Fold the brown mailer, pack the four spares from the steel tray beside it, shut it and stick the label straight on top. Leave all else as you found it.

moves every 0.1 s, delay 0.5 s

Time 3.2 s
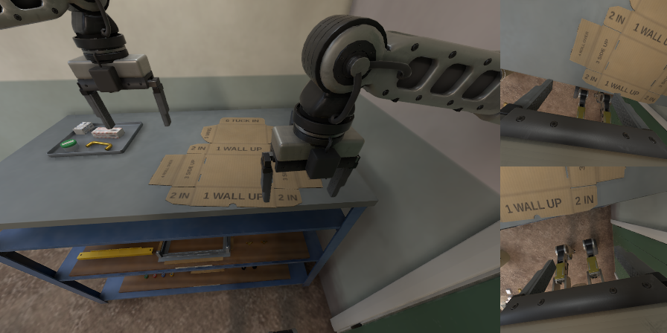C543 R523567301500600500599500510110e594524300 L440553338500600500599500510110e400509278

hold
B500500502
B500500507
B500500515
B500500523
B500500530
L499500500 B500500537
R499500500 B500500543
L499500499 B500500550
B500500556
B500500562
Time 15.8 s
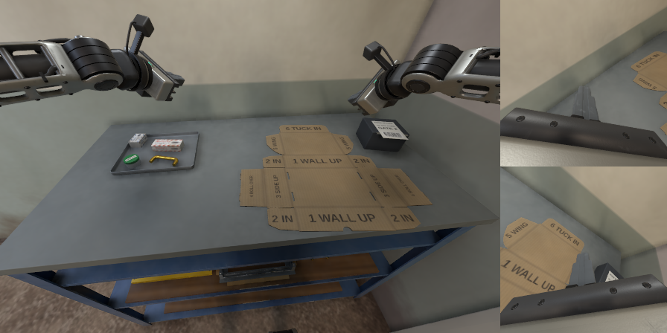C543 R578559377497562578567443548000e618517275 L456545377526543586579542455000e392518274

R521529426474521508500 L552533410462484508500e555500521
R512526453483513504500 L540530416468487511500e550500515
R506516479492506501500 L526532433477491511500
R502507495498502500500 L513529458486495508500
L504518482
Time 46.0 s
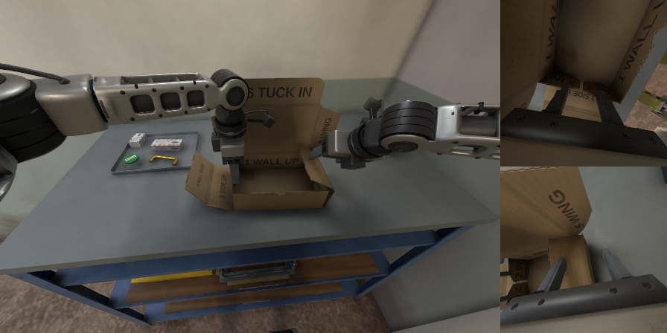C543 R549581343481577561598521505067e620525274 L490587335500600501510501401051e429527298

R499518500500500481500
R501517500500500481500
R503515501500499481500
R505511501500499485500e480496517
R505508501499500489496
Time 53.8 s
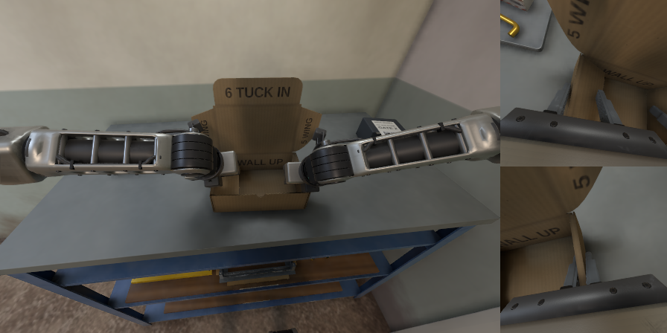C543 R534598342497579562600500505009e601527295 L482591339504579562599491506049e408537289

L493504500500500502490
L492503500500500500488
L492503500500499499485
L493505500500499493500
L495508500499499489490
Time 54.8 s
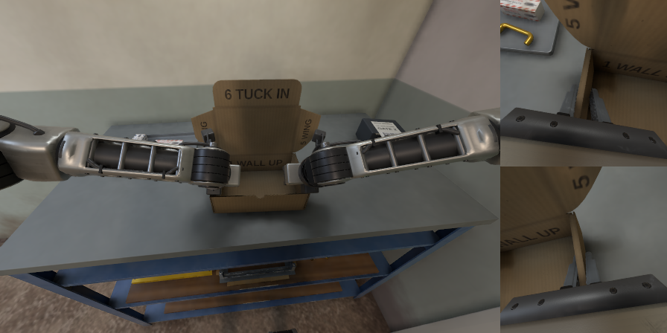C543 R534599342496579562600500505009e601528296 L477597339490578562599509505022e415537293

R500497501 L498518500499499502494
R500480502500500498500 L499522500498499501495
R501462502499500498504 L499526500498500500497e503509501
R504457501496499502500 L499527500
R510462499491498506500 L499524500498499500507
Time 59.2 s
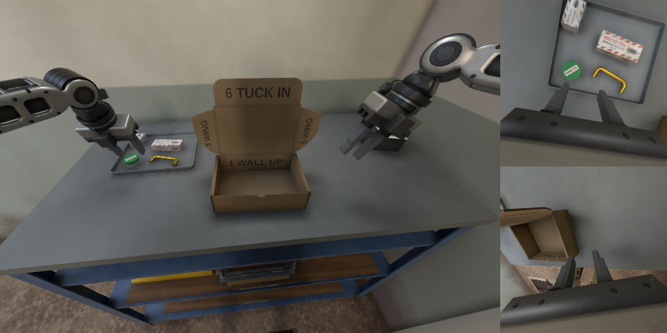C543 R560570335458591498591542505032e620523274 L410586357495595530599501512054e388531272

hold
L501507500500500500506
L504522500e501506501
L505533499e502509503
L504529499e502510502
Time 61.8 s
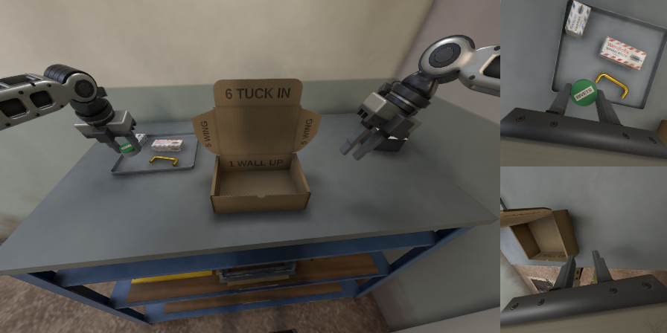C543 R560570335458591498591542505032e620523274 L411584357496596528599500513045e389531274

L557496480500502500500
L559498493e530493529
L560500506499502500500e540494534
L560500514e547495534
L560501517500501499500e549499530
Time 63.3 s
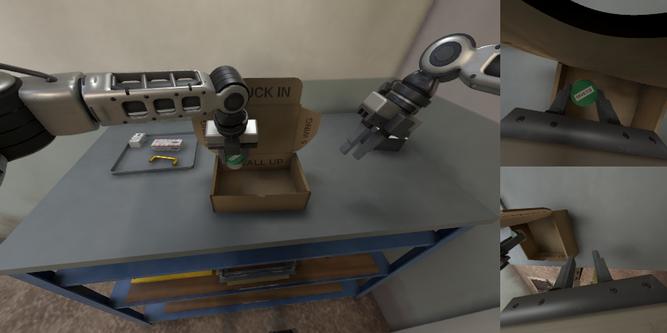C543 R560570335458591498591542505032e620523274 L490584344498596527600501506045e427526297

L500537500
L499540500
L499530500501500500511
R500500500 L500515500
L500506500
hold
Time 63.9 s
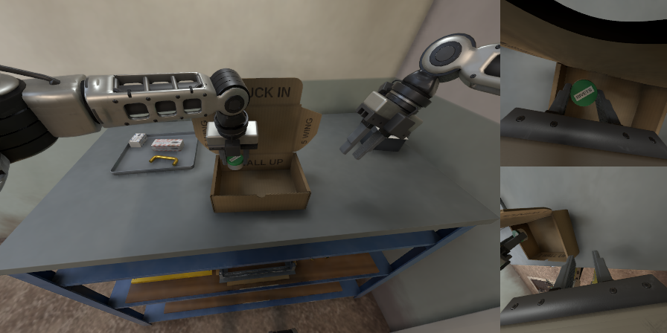C543 R560570335458591498591542505032e620523274 L490587344498596527600500506045e427528297

L500500500
hold
hold
Re500499500 L500478497e497485499
L499457494e494475498
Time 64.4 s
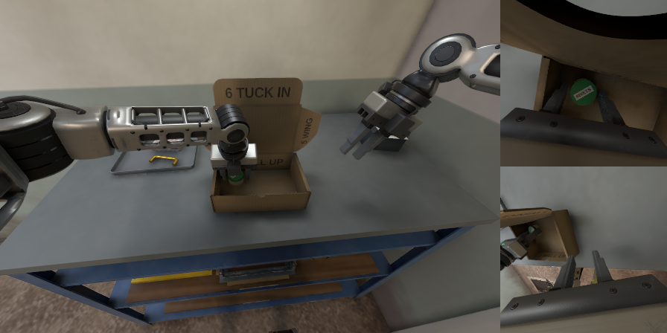C543 R560570335458591498591542505032e620523274 L490600344498596528600501506056e428535297

L494449492e490473496
L486457490501500500496e481477492
L467473488503501500500e465485486
L450490485505501500500e448494477
L441498484505501500500e443500470
L440499485505501500500e446503465
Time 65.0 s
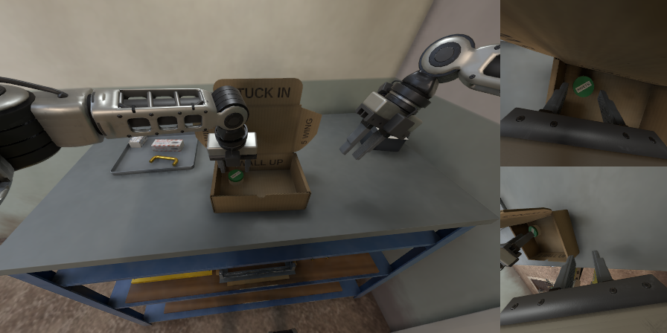C543 R560570335458591498591542505032e620523274 L490588343498596528600500506056e426530297

L440500490506501500500e451504461
L440501498506500501500e456504459
L445503514505500501500
L451506529504501500500
L455508540504501500500
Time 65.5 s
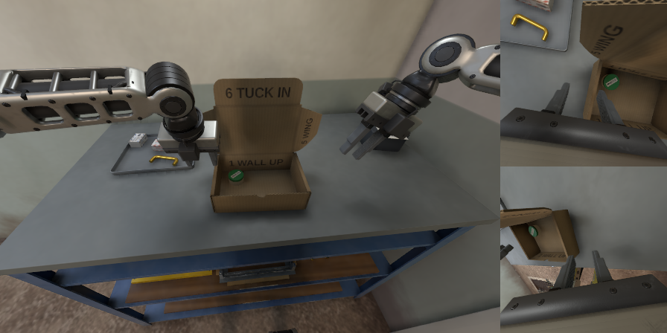C543 R560570335458591498591542505032e620523274 L467578335499594535600500504052e406523287

L458507546504500501500
L460507547504500501500
L461507548505501500500e505505507
L460508548505501500500
L460508548505500500500
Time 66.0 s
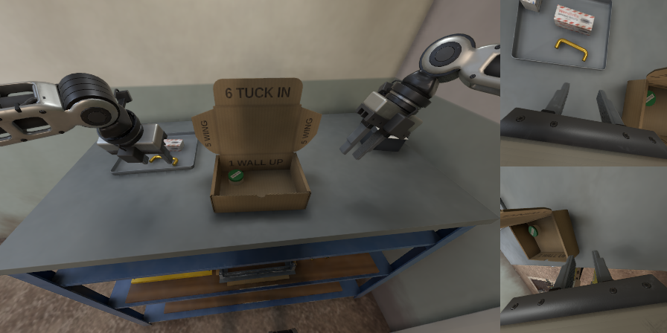C543 R560570335458591498591542505032e620523274 L438580341499590544600499503052e386527269

L461508548504500500500
L463507546504500501500
L470505537504500501500
L478504529503500500500
L482503525503500500500
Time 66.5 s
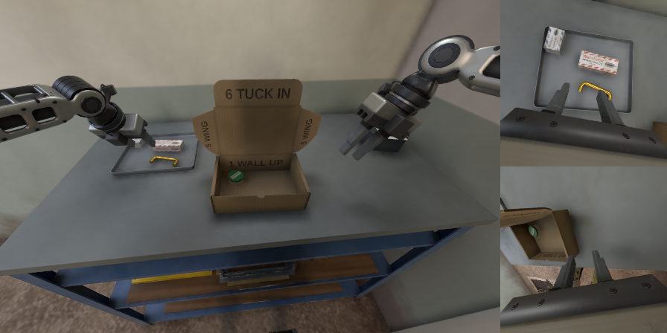C543 R560571335458591498591542505032e620523274 L416585366499586551600500502052e387531271

L484503523
L490502515502500500500
L498501506
hold
hold
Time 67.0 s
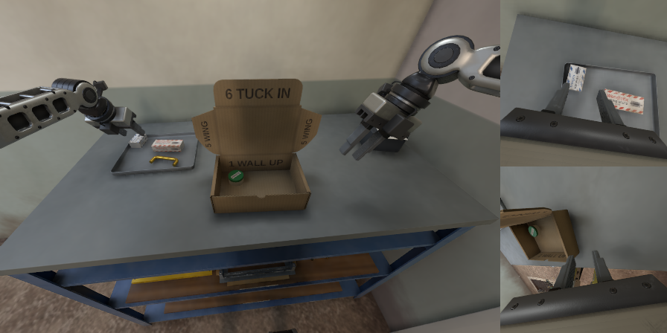C543 R560571335458591498591542505032e620523274 L398588386499583556600500501052e398537282

hold
hold
hold
L502500501
hold
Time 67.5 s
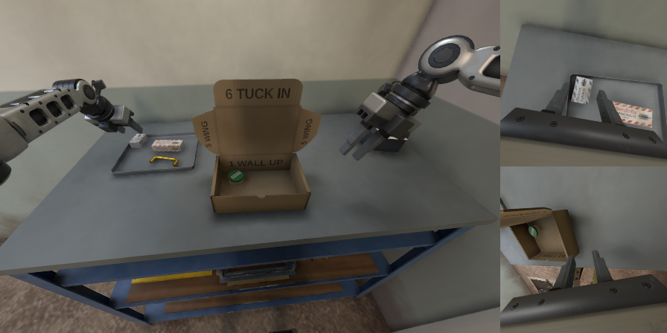C543 R560571335458591498591542505032e620523274 L394588391499582557600500501052e407539288

hold
hold
L500514500500501500500
L500526500
L500526500501501499500
L500516500
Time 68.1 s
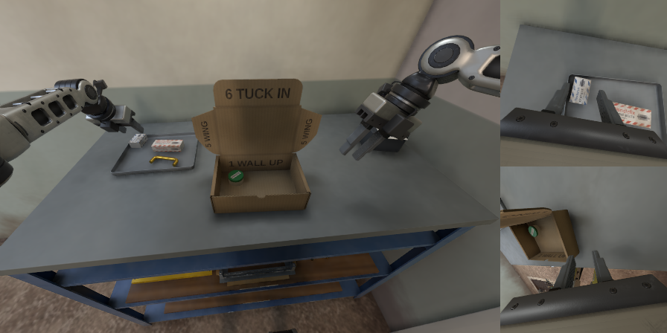C543 R560571335458591498591542505032e620523274 L395588391499582557600500501052e408539289

hold
L500502500
hold
L500500500500500500497
hold
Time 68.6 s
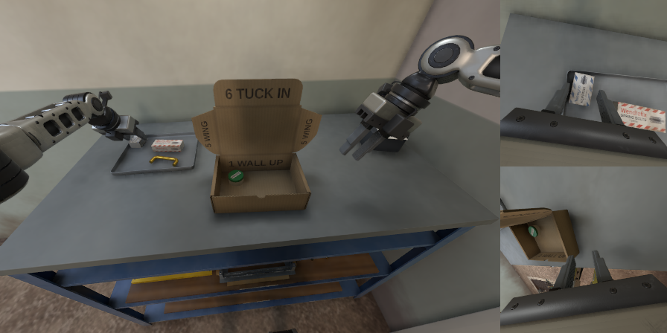C543 R560571335458591498591542505032e620523274 L395597391501581558600500500052e409543289

L500500500500500500497
hold
L500500500500500500497
hold
L500500500499500500497
hold
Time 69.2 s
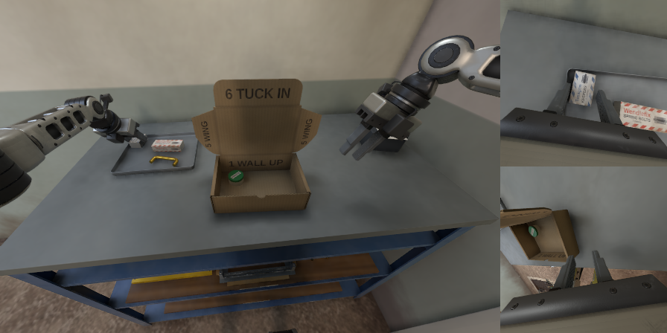C543 R560571335458591498591542505032e620523274 L395598391501581558600500500049e410544289

L500499500500500500497
L500500500
L500500500500500501497
hold
L500500500500500500500
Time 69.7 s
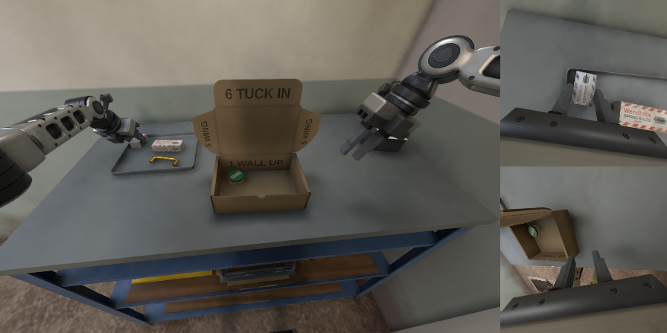C543 R560571335458591498591542505032e620523274 L395598391501582558600500500040e410544289

L499500500
L499490500
L500473500500500500497
L500469500
L500484500
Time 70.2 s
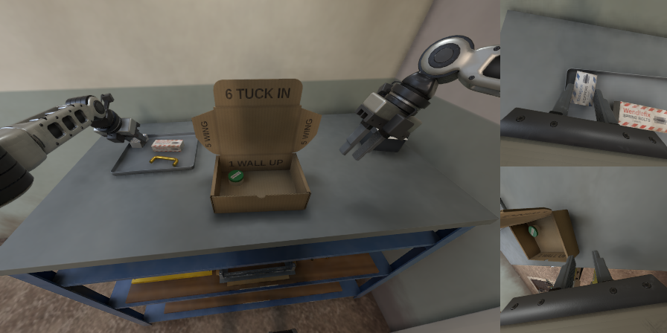C543 R560571335458591498591542505032e620523274 L395598391500582558600500499038e410544289

L500497500
hold
hold
L507492492e481491489
L514485483
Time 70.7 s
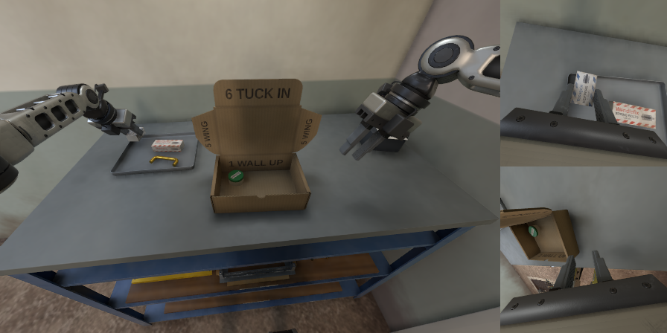C543 R560571335458591498591542505032e620523274 L395590391500582558600500500038e408540289

L517483477
L523485472
L530491464
L535494458500499500500
L538494455
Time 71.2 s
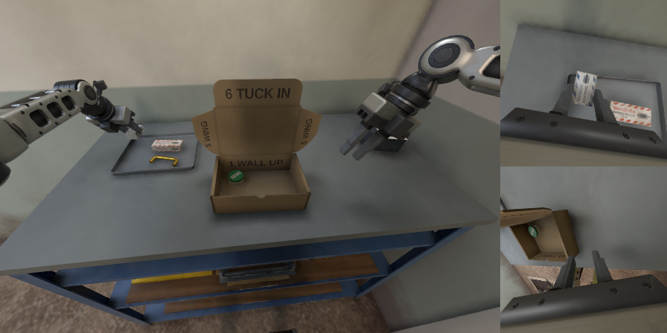C543 R560570335458591498591542505032e620523274 L396587390500582558600500500038e405538287

L540494453e484491479
L540494452500499499500e488492483
L540494452e491494486
L540494452
L541494453499499500500
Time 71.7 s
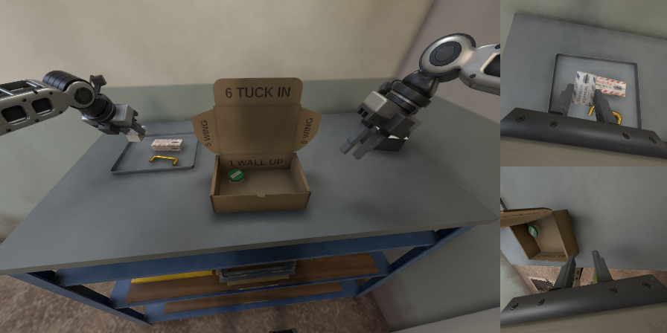C543 R560570335458591498591542505032e620523274 L410580373499581558600501500038e389532273

L543494455
L547495463
L554497477e523492531
L560498492500499500500e538490544
L562500505
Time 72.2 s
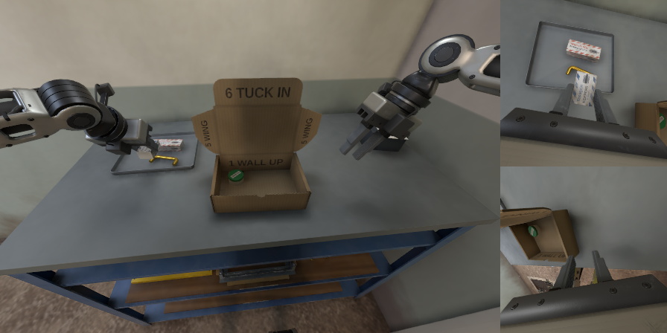C543 R560570335458591498591542505032e620523274 L431577348499581558600500502038e382528264

L561501511
L561500513
L562500513e557497531
L562501513500499500500e559496525
L557506511
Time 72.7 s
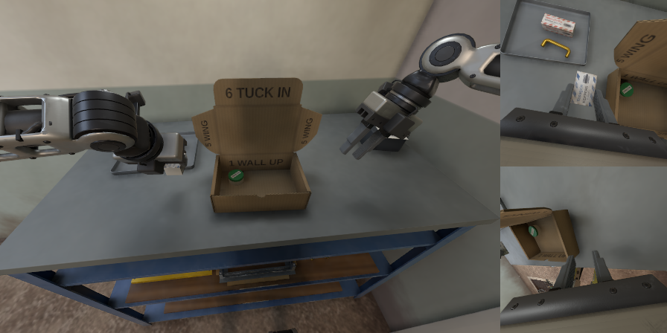C543 R560570335458591498591542505032e620523274 L458575332498581558600500504038e392525276

L549518508
L535522505500500499500
L517513503
L504503501
hold
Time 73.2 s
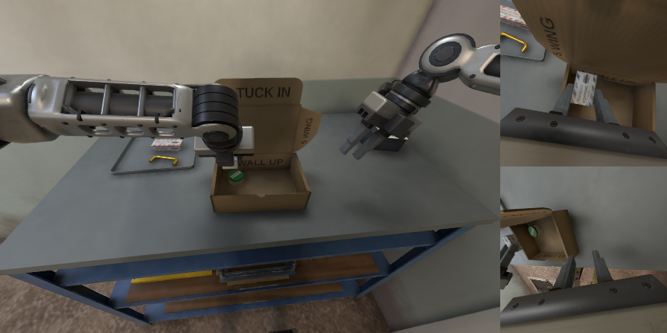C543 R560570335458591498591542505032e620523274 L491575339497582558600500505038e422524295

hold
hold
hold
L499500500
hold
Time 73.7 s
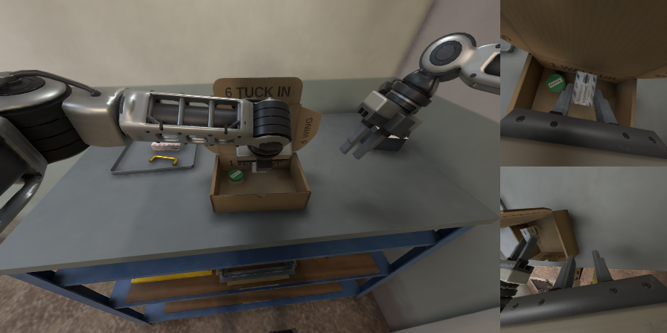C543 R560570335458591498591542505032e620523274 L507582342497582558600500506038e438528299

L499500500
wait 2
L500521500
L500539500e504519502
L500538500e505516501
L500524501500500500511e503511500
L500512500
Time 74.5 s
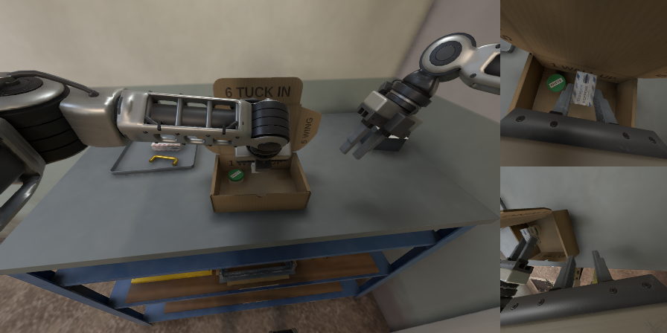C543 R560570335458591498591542505032e620523274 L506582341497582558600500505038e437529299

L500504500
hold
hold
hold
L500477500
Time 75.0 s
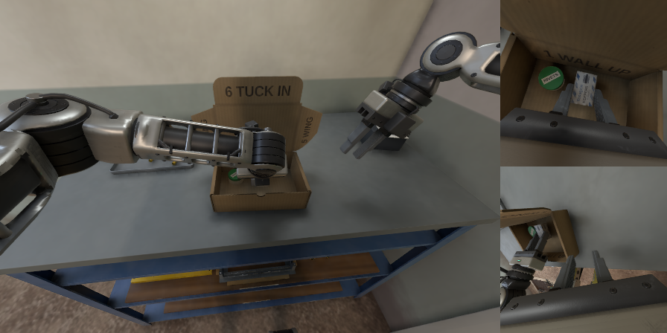C543 R560570335458591498591542505032e620523274 L506596342497582558600500506048e438535299

L498456499
L486454496
L470467494499501500540e467478493
L453481492497501500540
L443493490496501500540
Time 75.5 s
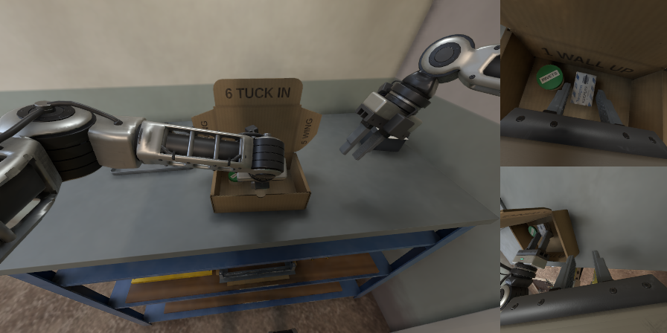C543 R560570335458591498591542505032e620523274 L506597342497582557600500506049e438536299

L438499488496500500523
L437500488497500500500e443498470
L437500488497500501500e444496464
L437500490496501501500
L440502501495501500500
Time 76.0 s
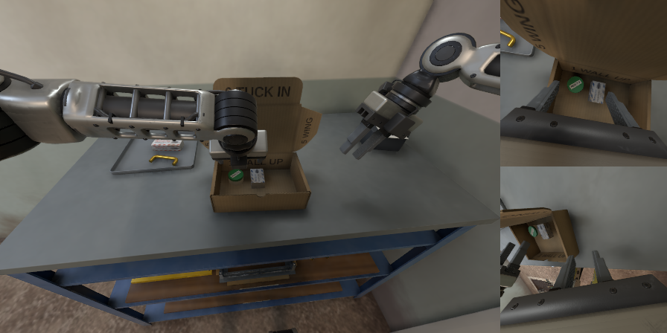C543 R560570335458591498591542505032e620523274 L491578338498583555600500504097e425526296

L445504516495501500500
L457507535495500500500
L468509549496500501500
L476510557496501501500e516501518
L478510558496501500500
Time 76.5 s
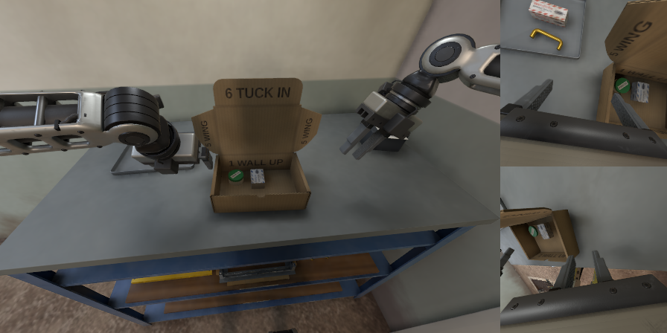C543 R560570335458591498591542505032e620523274 L458578333499586550600500503110e395526279

L480508557497501500500
L481509554497501500500
L484508545498501501500
L488507536498500501500
L491505531498500501500
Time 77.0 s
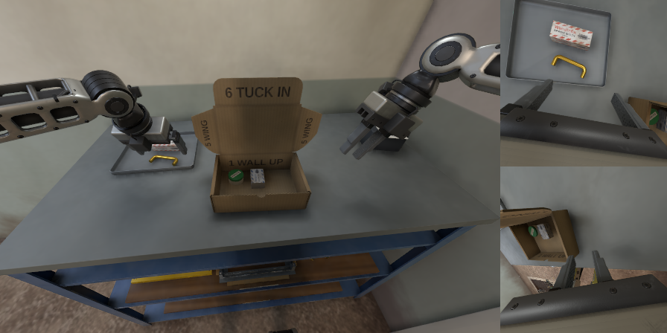C543 R560570335458591498591542505032e620522274 L438582355499591542600500501110e391528275

L492505529
L495504519499501500500
L499502508
hold
hold
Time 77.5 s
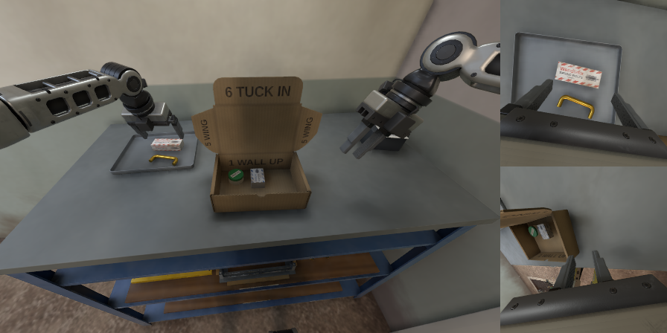C543 R560569335458591498591542505032e620522274 L428586379500593537600500500110e406532288

hold
hold
hold
L501499500
hold
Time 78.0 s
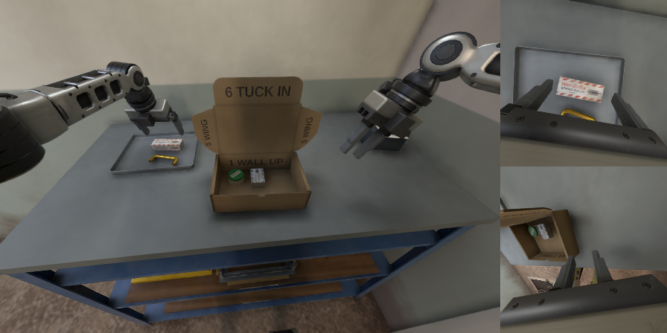C543 R560569335458591498591542505032e620522274 L426587386500593536600500499110e418534294

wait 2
L499514500
L498526499
L498521499
L499507500
hold
